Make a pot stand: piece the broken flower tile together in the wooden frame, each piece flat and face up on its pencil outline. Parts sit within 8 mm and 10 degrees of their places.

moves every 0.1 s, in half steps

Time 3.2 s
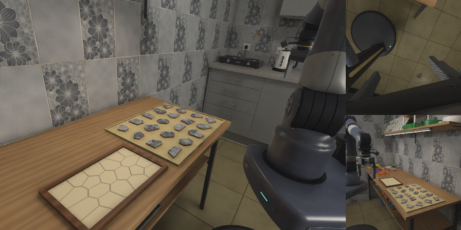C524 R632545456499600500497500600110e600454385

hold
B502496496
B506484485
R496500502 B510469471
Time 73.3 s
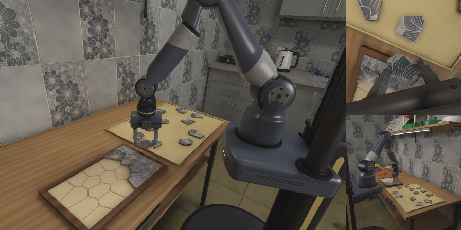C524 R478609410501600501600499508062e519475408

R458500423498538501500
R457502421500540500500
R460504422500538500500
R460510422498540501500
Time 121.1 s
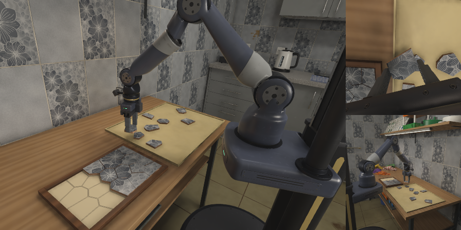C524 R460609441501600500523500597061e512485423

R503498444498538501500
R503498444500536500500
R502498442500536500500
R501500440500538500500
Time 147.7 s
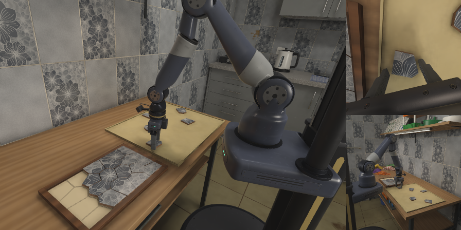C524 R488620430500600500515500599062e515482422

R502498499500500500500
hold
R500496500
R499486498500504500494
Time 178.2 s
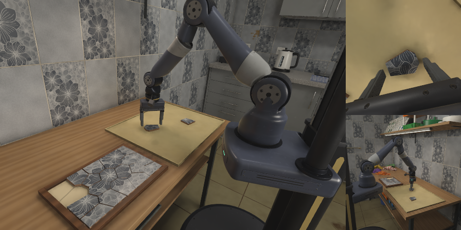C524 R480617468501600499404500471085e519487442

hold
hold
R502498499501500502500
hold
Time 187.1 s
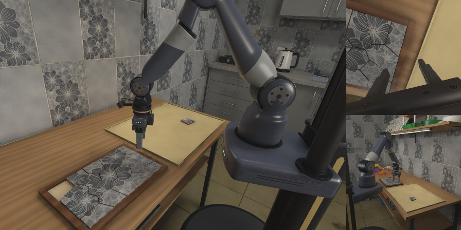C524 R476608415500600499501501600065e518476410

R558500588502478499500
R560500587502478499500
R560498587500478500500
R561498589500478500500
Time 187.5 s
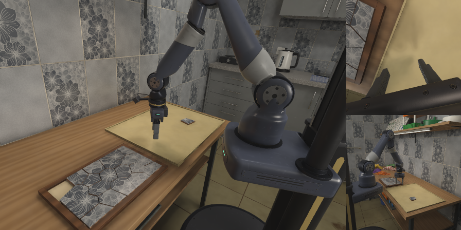C524 R487608431500600499487501599065e524473422

R558500588502478499500
R558500588502478499500
R560500587502478499500
R557498586502478499500
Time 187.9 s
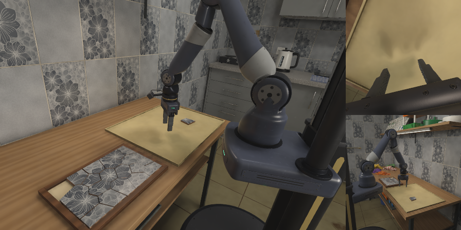C524 R501608452500600499469501595065e531473434

R558498588500478500500
R558500588500478500500
R560502587502478499500
R557506586502478499500
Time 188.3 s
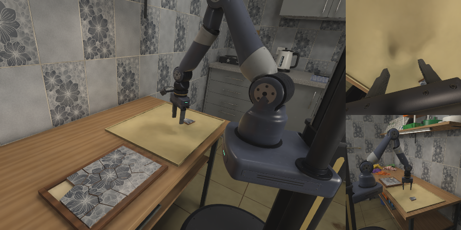C524 R512609469500600499455501590065e539473445

R558510588502478499500
R555516581501480497500
R549524574501478497500
R537532556500478500500
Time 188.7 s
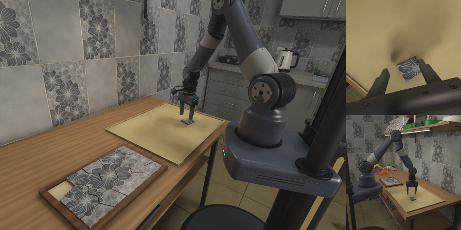C524 R525612489500600499440501580065e546478457

R521536532501478502500
R510528513502484499500
R503512503502492499500
hold
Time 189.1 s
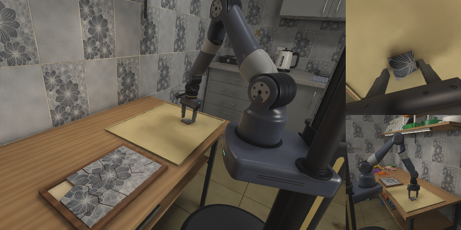C524 R528618494500600499431501572065e546483462

hold
hold
hold
R499500498
hold
R499500498
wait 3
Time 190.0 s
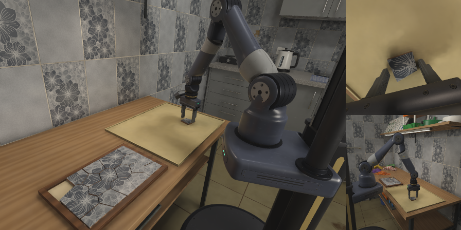C524 R528618493500600499431500572065e546483462

R502506499
R502514499
hold
hold
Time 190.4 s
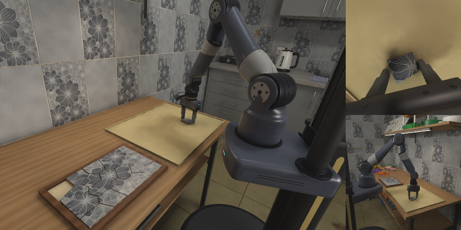C524 R528620493500600499431500572065e545484463

R500500500500500500485
hold
hold
hold
R501496497
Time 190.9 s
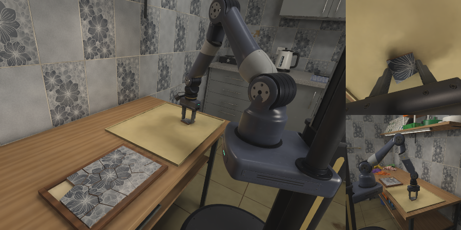C524 R528620494500600499431501572055e545484463

R497486495500504500493
R493472490500510500504
R481462473500516500500
R466458454500520500500
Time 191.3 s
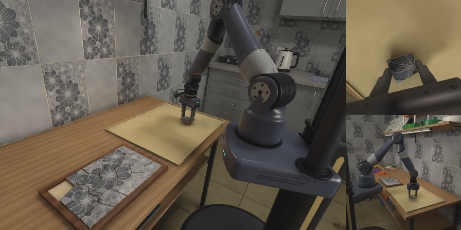C524 R526615491500600499436501577055e545480459

R450464435500522500500
R443476423500522500500
R436486419500522500500
R433490416498522501500
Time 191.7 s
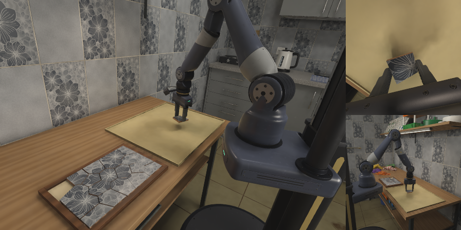C524 R516610478501600500448500585055e539475447

R436494417498522501500
R435498416498524501500
R435500416501524502500
R436500417501522502500
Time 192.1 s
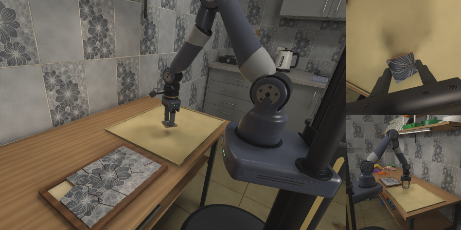C524 R499609457501600500466500594055e530474436

R436498419498522501500
R436498417498522501500
R435498416498522501500
R436498417498522501500
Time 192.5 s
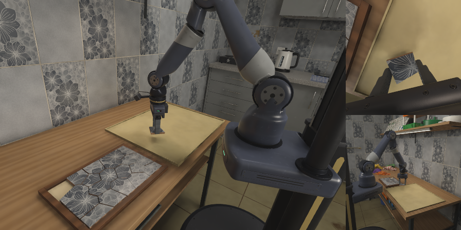C524 R485609439501600500481500598055e523475425

R436500417498522501500
R437500417500522500500
R438498418500522500500
R436498419501522502500
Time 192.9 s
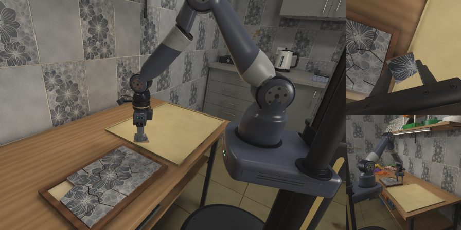C524 R471609421501600500498500600055e516479413

R436498419499522503500
R436498417498522501500
R436498417498522501500
R438498418500522500500
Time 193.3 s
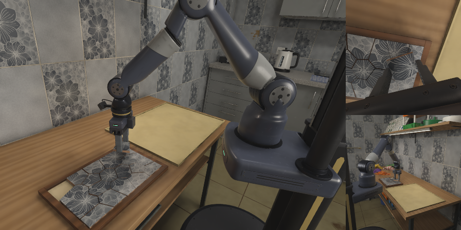C524 R458609405501600500513500599055e510485403

R438498418500522500500
R436498417498522501500
R436498419499522503500
R436498419501522502500
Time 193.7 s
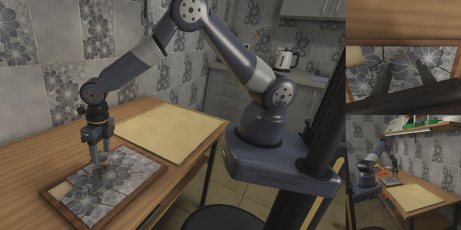C524 R442609385501600500531500595055e504493393

R437502417500522500500
R438504418498522501500
R442510426499522503500
R449514437499522503500
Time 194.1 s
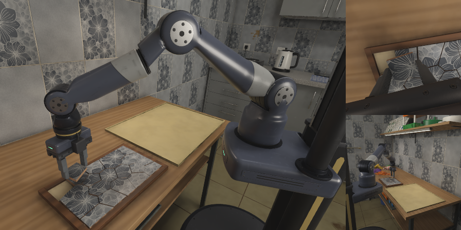C524 R429611368501600500547499588055e499507384

R463518453498522501500
R479520472500520500500
R492512488501512502500
hold
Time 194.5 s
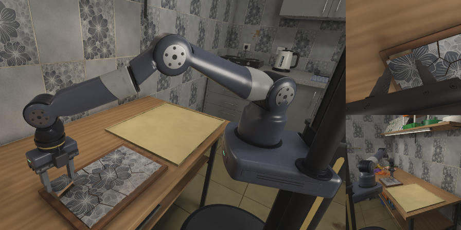C524 R423615360501600500558499581055e496518380

R501496502
hold
hold
R501504502
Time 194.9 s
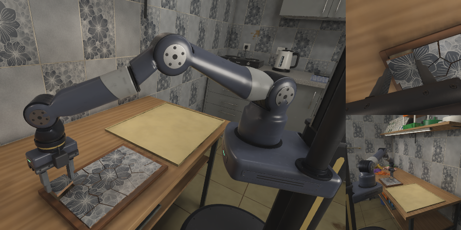C524 R423615360501600500558499581055e496518380

R501510502
R501512502
R503512501
R503508501
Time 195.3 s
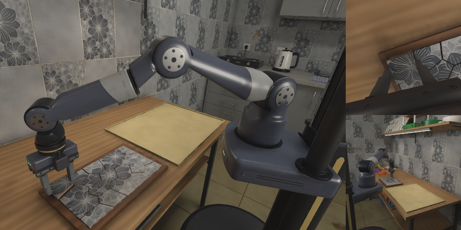C524 R423618360501600500558499581055e495520379

R503504501
hold
hold
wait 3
R502496504
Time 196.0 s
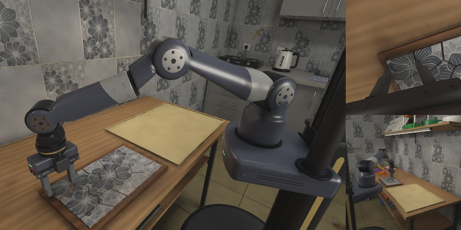C524 R423619360501600500558499581055e495520379

hold
R503496503
hold
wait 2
R501498502500500500510
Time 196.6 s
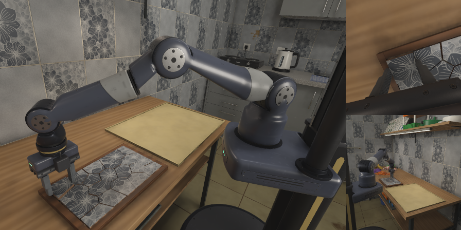C524 R423618361501600500558499581055e495520380

R501498502500500500507
hold
hold
hold
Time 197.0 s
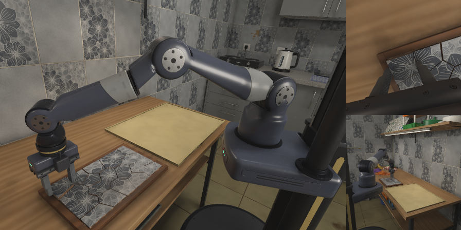C524 R423618361501600500558499581056e495520380

hold
hold
R503498501
R503492501
R503478501
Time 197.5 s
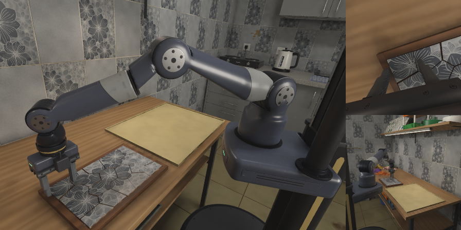C524 R423618361501600500558499581062e495519380

R506462504
R511450504
R520434506500500500540
R535418508500500500540
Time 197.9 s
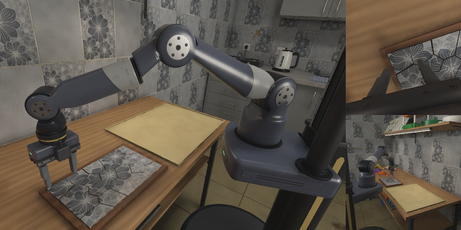C524 R424610361501600500558499581062e498510380

R548414513500500500540
R556414516499500498537
R556426516
R549444515
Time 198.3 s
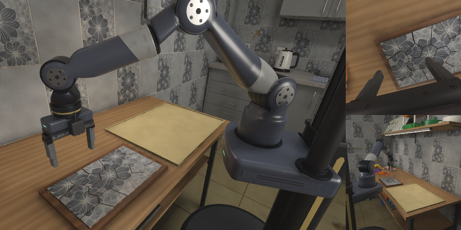C524 R434592364501600500558499581095e508491383

R535466510
hold
hold
hold
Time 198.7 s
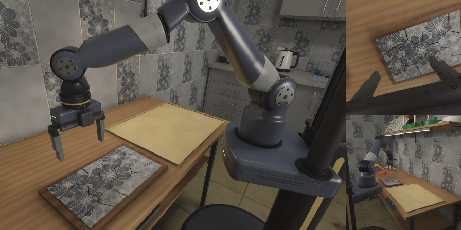C524 R440586365501600500558499581109e511486384

hold
hold
hold
hold
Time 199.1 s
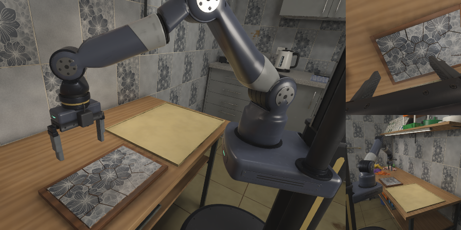C524 R440586365502600500558499581109e511486384

hold
hold
hold
hold
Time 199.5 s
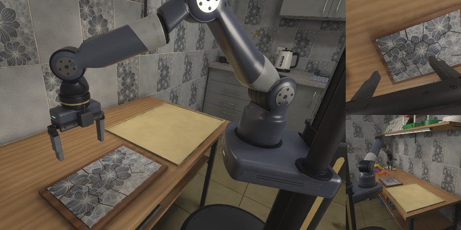C524 R440586365502600500558499581109e511486384

done
